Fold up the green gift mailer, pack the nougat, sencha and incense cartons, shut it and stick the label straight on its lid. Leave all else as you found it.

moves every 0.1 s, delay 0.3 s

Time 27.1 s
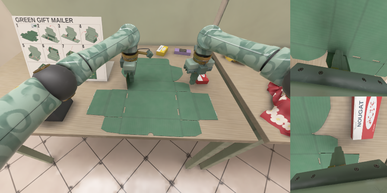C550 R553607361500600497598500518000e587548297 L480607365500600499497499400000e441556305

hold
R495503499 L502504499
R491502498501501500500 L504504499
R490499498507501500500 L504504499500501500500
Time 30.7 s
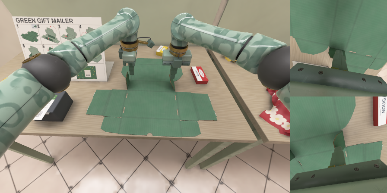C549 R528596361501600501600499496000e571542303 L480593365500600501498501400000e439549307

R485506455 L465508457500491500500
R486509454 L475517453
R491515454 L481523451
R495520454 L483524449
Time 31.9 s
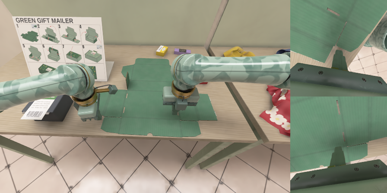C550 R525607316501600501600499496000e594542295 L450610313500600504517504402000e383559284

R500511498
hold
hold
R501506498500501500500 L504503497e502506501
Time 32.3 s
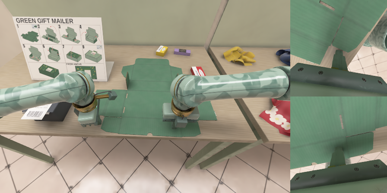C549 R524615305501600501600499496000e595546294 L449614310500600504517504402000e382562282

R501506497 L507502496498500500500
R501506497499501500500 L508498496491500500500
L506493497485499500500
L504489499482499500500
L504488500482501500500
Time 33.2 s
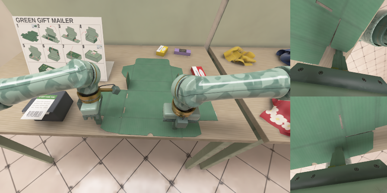C549 R525614304501600501600499495000e596546294 L451611309499598483517483403000e388558288

L510484501503516495500
L514482501506512497500
L519483500509504499500
L523485499511497500500
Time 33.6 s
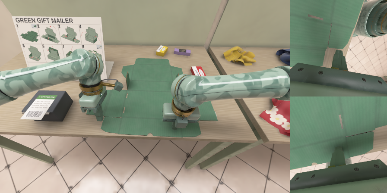C549 R525614304501600501600500495000e595546294 L453606309499596474497474404000e390556290

L526492498512493501500
L529499498511491500500e519502511
L530507499509492500500
L528512499506494500500
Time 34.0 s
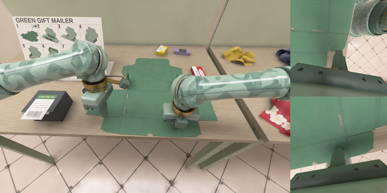C549 R525614304501600501600500495000e595546294 L461598309499599486485486402000e394553294

L525516498504497500500
L522519498
L517522499
R503504498500501500500 L511523499
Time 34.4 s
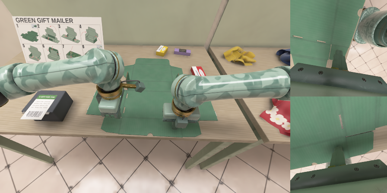C549 R525614304501600501600499495000e595546294 L473600309499600498496498400000e403554298

R515497497500503500500 L505518499
R531490497500506500500 L503511499
R546489498501509500500 L502504500
R554494497502510500500
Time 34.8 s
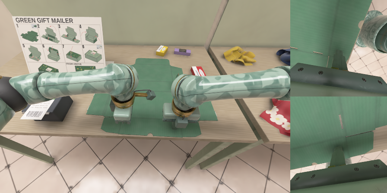C549 R525614304500600501600500494000e596546294 L480609308500600500497500400000e409560300

R556500497502510500500
R551505498501510500500
R531510499501507499500
R510512499
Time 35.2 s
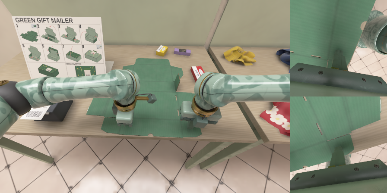C550 R542611303500600502599500483000e611543283 L481612308500600500497500400000e410563299

R500509500500500499500
hold
hold
hold
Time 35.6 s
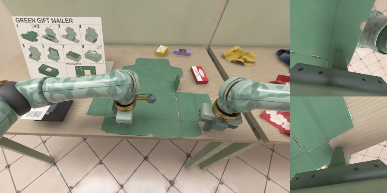C549 R555615303500600504596501474000e620545272 L481612308500600500497500400000e410563299

hold
hold
L500500500
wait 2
R500479500 L496484501e496491501
R499456500 L493466501e493476504
R496443500 L491455500e491467504
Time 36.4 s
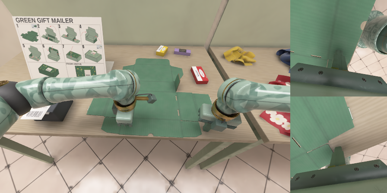C549 R556615303501600504596500474000e620545272 L481612308500600500497500400000e410563299

R491448500500498500500 L490455499
R472467501499494500500 L485463501
R453487502498491500500 L479474501499499500500
R442498503497489500500 L470488501500493500500
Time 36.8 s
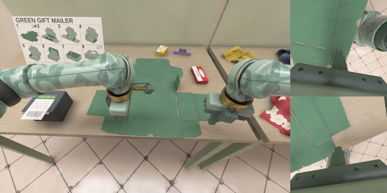C549 R555598303501600504597500474000e621537271 L478599309500600500497500400000e407555300

R442502502498489500500 L465499500502488500500
R454513501499491500500 L464507499502486500500
R469528500499494500500 L465513499502488500500e469511478
R485544500 L470524500501492500500e474521478
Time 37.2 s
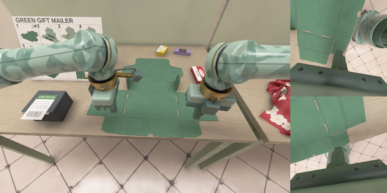C550 R536593304501600501599499487000e609531284 L468590309500600501503501400000e399546298

R496551500500499501500 L475535500
R500541500 L478541499
R501525499 L479540499
R500511499 L486532499
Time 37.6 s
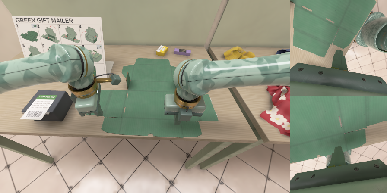C550 R525606304501600500600499494000e596537294 L454598309500600503518503402000e387550289

L495522499
R500505499500500500500 L500511500
hold
hold
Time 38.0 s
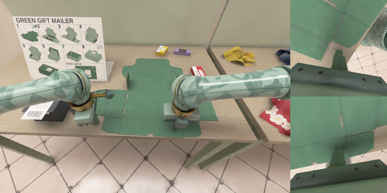C549 R525615304501600500600499494000e595545294 L448613309500600503518503402000e381560281

L509502499
L517502498498501500500
R500506499 L516498498492501500500
L509494500485500501500
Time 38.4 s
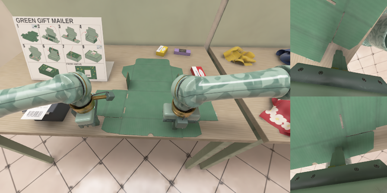C549 R525614304501600501600499494000e595545294 L448614309500600504518504402000e381562280

L506490500482499500500
L506487500482500499500
L507487500487507497500
L509486501493514495500
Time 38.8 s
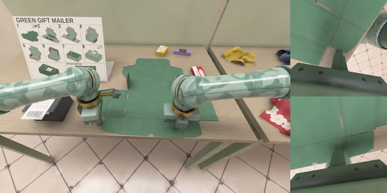C549 R525614304501600501600499494000e596545294 L451613309498599489517490402000e386560286

L510486501497518494500
L512485501500518494500
L515483501503516494500
L518482501505512495500
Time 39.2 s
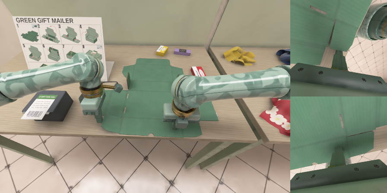C549 R525614304501600501600499494000e595545294 L453608309498597474504474404000e390556290

L522483500508505497500e509497507
L525485499511497499500
L528492498513493500500
L530499498512491500500
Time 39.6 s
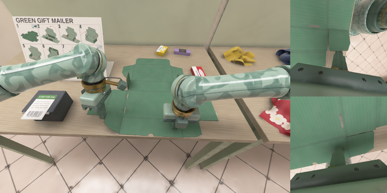C549 R525614304501600501600499494000e595545294 L458601309499598479482479404000e392554292

L530506498509493500500
L528512499506495500500
L525517499503497500500
L522520499
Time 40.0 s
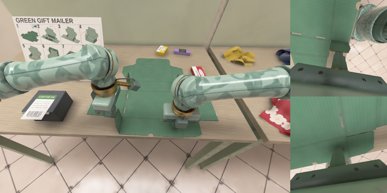C549 R525614304501600501600499494000e595545294 L470599308500600496493496400000e398553297

L517522499501500499500e515521501
L511523499e510523498
L506518499
L502512500
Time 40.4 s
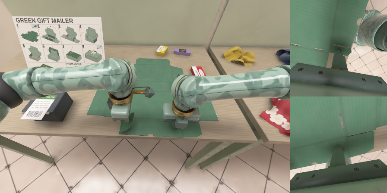C549 R525614304501600501600499494000e595545294 L480606308499600499496499400000e408556300

hold
L500504500
hold
hold
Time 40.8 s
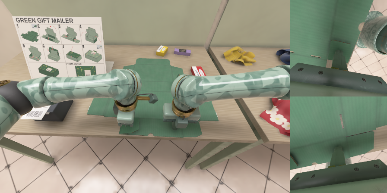C549 R525614304501600501600499494000e595545294 L482611308500600500496500400000e411563300

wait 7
R500485499 L497487500
R500463499 L493470501
R499448500 L490456501
R502449498500501500500e504468495 L489454500
R518465499501505500500 L485462500
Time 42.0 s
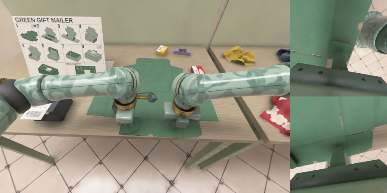C550 R525610303501600500600499494000e595543294 L481608307500600500496500400000e410561299

R536483499501510500500 L484475500
R547495498502514500500 L498494497
R549502498502514500500 L514511495e514511505
R541519497501510500500 L515527496e514524503
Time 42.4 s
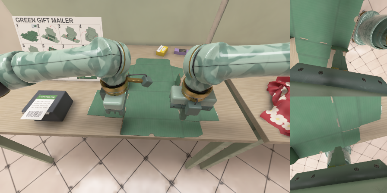C549 R528594304501600501600500492000e599531291 L477593308500600501496501400000e406547301

R532536498 L506536498e506531498
R525544498 L499541499e500533493
R523544498 L499540499e499532492
R516534498 L500531499e500525493
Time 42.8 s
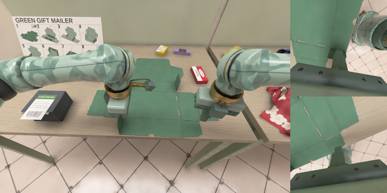C549 R547598303500600504596501474000e614533278 L479598307500600500496500400000e407550301

R506523498 L500521498e500518495
R500510500 L499510499
hold
R500503500
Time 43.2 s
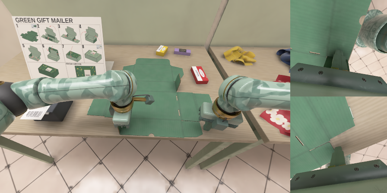C550 R555614303500600503596501474000e620543272 L479613307500600500496500400000e408563298

hold
R499503500
R496503500 L501505499
R492503501499499500500 L502505498
R492499501492500501500
R495494501485500501500
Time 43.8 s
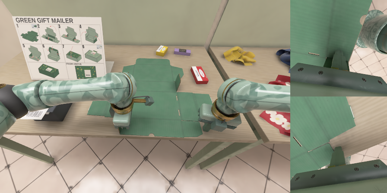C549 R555615303501600504596500474000e620545272 L479613307501600501496501400000e408564298

R495490501482500502500
R494488500482499502500
R493487501487493504500
R492487502494486505500
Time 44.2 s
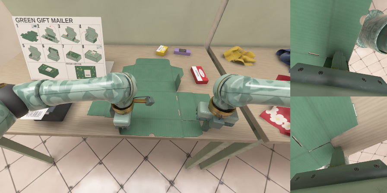C549 R554614303501600493597497474000e617544276 L479613306500600501496501400000e408564298

R491486503498483506500
R490485503500482506500
R487483503503484505500
R483482502507488504500
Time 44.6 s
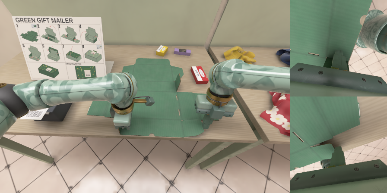C549 R553610303500597475599496485000e614541280 L479613307500600501496501400000e408564298

R478483502510496502500
R474485502511503500500
R470493501511507499500
R468500501511508499500
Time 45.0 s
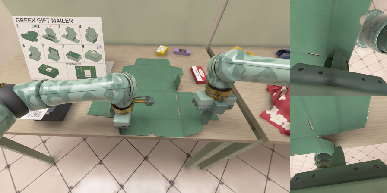C549 R549603304500598478600501508000e612539282 L479613307500600501496501400000e408564298

R469506501509508500500
R472511501507506500500
R475516501
R478520501
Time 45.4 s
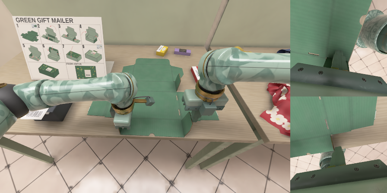C549 R538600304501600494600499500000e606535287 L480613307500600501496501400000e408564298

R484523501
R489523501
R495518501
R498511500
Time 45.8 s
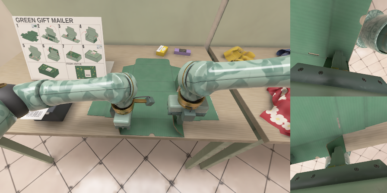C549 R527606305501600500600499495000e597538293 L480613307500600501496501400000e408564298

R500505500
hold
hold
R504487499 L501485499
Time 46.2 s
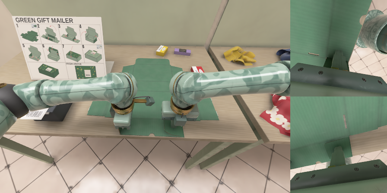C549 R524613305501600500600499495000e594543295 L479613307500600501496501400000e408564298

R507469499e509482495 L501464499
R509456499 L501449500
R510454498 L500450499500500500540
R515462499500500500500 L494463502504500500540
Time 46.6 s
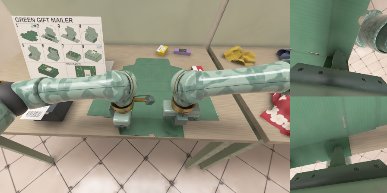C550 R525609304501600500600499495000e595542294 L480609306500600500496500400000e408562298

R516474502500500500540 L489479505508500500540
R499490516500500500540 L486499505510500500540e486504494
R478502532499500500540 L488516505510500500540e487520492
R469512542499500499540 L491534506506500500531
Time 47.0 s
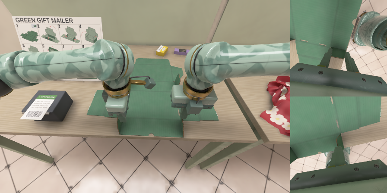C549 R529594305500600501600500495000e600531291 L479593307500600503496503400039e407547301

R471517544500500499540 L497541504
R477522544501500500529 L500530501
R481526543
R485533535
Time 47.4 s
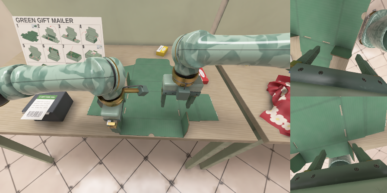C550 R522595318501600499600499495094e593532295 L474601309500599515496515401109e403553298

R490538524
R495534513
R499524504
R500512500
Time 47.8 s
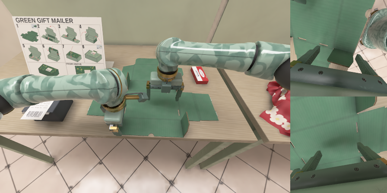C550 R514607334501600499600499495110e579540301 L474606310500599515496515401109e402559297

R500505499
hold
hold
R500507499500499498500 L497500503
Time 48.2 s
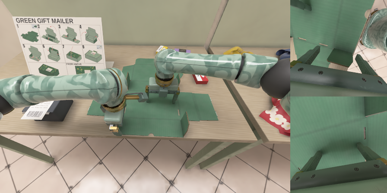C549 R513615336500600500600500495110e576547302 L474606310500599515496515401109e402559297

R500509499 L495498507500499500500
R500511499 L496491509
R500513499 L499483511500499500500
L500477515
L501476521
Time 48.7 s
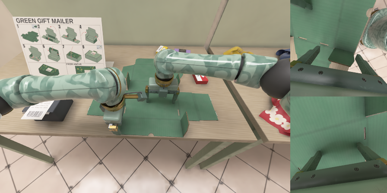C549 R513615337500600501600500495109e576547302 L473606311500599515496515401109e401559297

L501478529
L500481535e507493505
L500487539
L500495540
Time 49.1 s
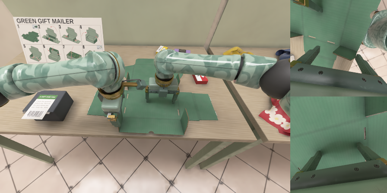C549 R513615337500600501600500495109e576548302 L473597316500599514497514401110e402553299

L500502537
L500507532
L500510527
L500511522
